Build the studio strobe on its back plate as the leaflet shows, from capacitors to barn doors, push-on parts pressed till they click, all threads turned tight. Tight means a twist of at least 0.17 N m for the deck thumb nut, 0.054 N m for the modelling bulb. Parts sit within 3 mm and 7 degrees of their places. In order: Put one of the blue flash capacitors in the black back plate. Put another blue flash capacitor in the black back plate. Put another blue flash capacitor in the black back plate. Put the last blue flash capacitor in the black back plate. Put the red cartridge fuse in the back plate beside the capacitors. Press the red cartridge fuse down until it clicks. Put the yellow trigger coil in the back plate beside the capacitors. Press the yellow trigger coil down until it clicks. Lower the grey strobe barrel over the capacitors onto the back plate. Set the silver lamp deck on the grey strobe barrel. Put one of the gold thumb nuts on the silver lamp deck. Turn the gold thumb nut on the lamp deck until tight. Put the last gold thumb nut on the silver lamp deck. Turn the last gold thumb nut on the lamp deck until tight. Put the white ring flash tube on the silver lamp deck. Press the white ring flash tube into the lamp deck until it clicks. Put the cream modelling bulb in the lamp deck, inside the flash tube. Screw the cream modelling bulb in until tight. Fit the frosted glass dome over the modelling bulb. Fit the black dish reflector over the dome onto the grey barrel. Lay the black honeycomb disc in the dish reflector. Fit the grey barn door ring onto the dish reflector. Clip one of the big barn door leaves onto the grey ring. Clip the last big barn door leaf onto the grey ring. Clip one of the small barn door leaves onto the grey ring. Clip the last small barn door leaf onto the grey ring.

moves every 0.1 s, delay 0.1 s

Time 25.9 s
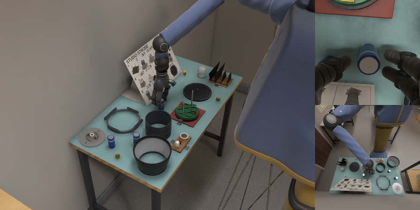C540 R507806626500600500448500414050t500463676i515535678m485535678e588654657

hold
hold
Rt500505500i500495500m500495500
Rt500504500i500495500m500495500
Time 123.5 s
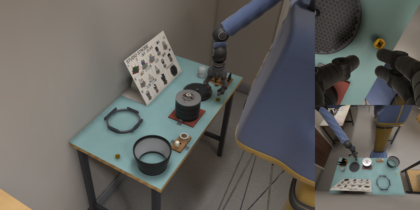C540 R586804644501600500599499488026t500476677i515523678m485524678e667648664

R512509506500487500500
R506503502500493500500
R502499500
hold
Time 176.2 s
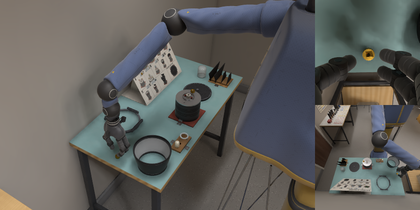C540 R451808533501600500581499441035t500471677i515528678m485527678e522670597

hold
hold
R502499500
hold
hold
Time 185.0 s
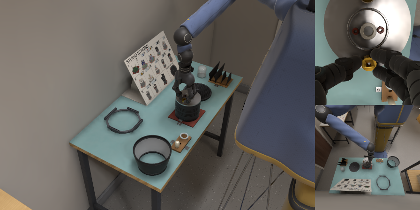C540 R536785604502600498581497441015t500479677i515514678m485520678e609646664

Rt500496500i500509501m500504500
Rt500498500m500502500
Rt500499500
R501497498i500502500
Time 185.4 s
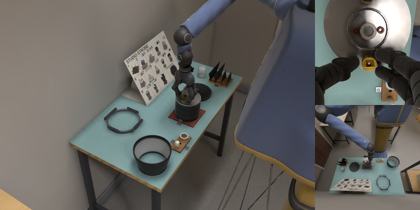C540 R536785604502600498581497441025t500475677i515522678m485524678e609646664

R501494498
R500492498501500501500
R501491497502498503500
R501493497502484502500
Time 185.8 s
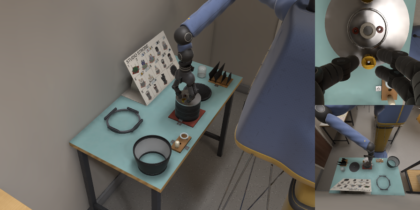C540 R536783604502600498581498441026t500475677i515524678m485524678e610645664

R500497498501466501500
R500499498500456500500e498494500
R500499498500453500500
R500499498500452500500e497492500
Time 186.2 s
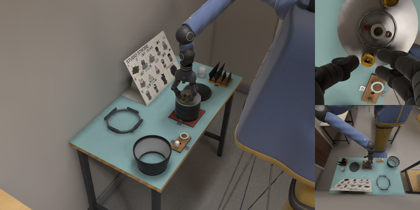C540 R537782604500600500598500481026t500475677i515524678m485524678e610643664

R501498498500452500500
R501498498500453500500
R500499498500453500500e498493501
R500499499500452500500
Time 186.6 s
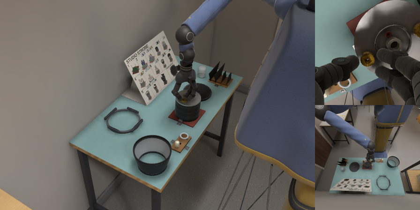C540 R537782603500600500586500552026t500475677i515524678m485524678e608640664

R500499499500452500500e496491500
R500499498500453500500
R501498498500452500500
R502499499500453500500e497492500
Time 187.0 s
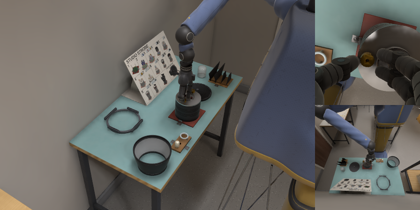C540 R536782604500600500536500593026t500475677i515524678m485524678e604636663

R501499499500455500500
R500498499500471500500
R500499498500490500500
hold
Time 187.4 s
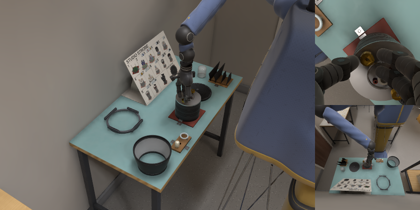C540 R537782604500600500467500595026t500475677i515524678m485524678e602633663

hold
Rt500503500i500496500m500496500
Rt500505500i500495500m500495500
Ri500495500m500495500
Rt500505500i500495500m500494500
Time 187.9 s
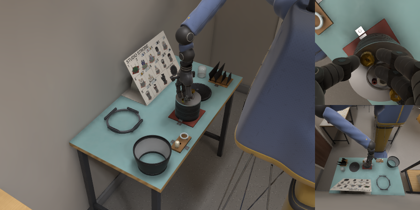C540 R537782603500600500466500594022t500478677i515521678m485521678e602633663

Rt500505500i500495500m500494500
Rt500505500i500495500m500494500
Rt500505500i500495500m500494500
Rt500505500i500495500m500494500
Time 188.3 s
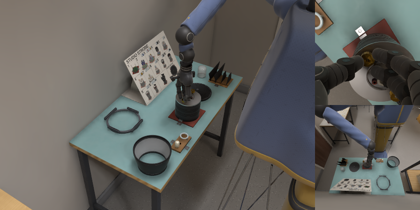C540 R537782603500600500466500594009t500484677i515516678m485515678e602633663

Rt500505500i500495500m500494500
Rt500505500i500495500m500495500
Rt500501500i500499500m500497499
Rt500504498i500497498m500495497
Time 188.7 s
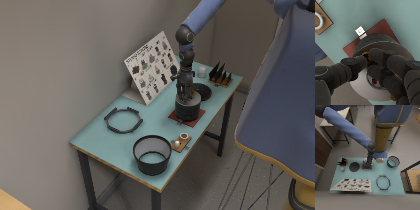C540 R537782603500600500466500594000t500489677i515510678m485510679e602633663

Rt500508496i500494497m500492496
Rt500507496i500495497m500493496
Rm500493497
R501500499
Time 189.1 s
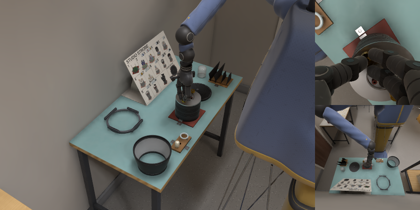C540 R537782603500600500466500594000t500489676i515510678m485510679e602633663

R501502498500502500500
R501502498500518500500i500494498
R501502499500537500500t500508496i500493497m500491496e507510501
R501502499500545500500t500509496i500492497
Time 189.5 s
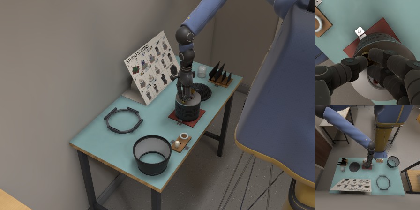C540 R537782603500600500478500597000t500489676i515511678m485510678e603634663

R501502498500547500500t500510496m500490496e508510502
R501502498500547500500
R501502498500548500500
R500502499500547500500e507511501
